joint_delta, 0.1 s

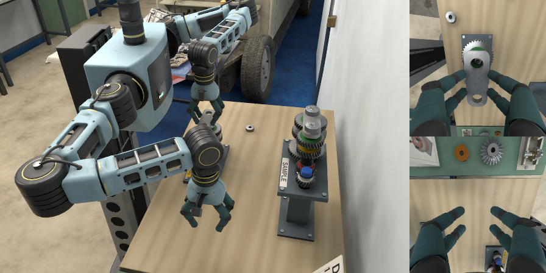R joints 96 100 -93 131 -89 93 34, 320 -385 168, 0 0 -100, -100 5 0, 43, tips 19 -30 131, 19 29 131, -19 30 131, -19 -30 131. L joints 104 19 -91 131 -78 84 109, 242 -2 195, 0 0 -100, 100 -5 0, 34, tips 19 23 131, 19 -27 131, -19 -26 131, -19 24 131. Torso joints 728. Base. Camera 450 -926 828, -18 78 -60, 98 19 -5

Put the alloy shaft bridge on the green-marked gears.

Rt500500500i500500500m500500500r500500500 L493499489500487493493485t500484495i500526490m500525491r500477491 B500500500
